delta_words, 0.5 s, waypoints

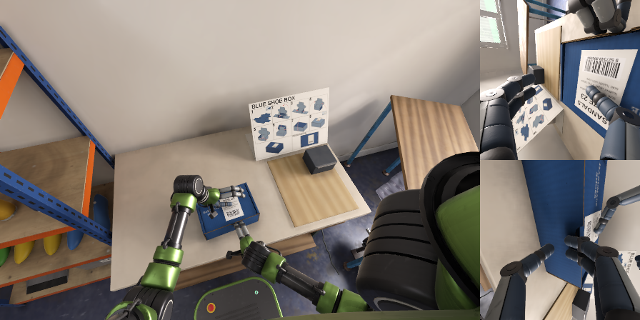R -2 902 269, -30 54 79, -19 -84 51, 16, tips 0 -17 145, 12 15 146, -12 15 146. L -19 823 368, 82 53 19, -53 84 -10, 78, tips 0 50 145, 12 -46 147, -12 -46 146. Base. Head -16 56. Camera 972, 0 83 56, 100 0 0

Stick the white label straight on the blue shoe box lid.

R away 1 tipaway 0 open 2i500502501m500502500 L right 18 down 8 near 49 tipnear 1 tipright 1 open 16t500515498i500500500m500500500 B500500500 E500500
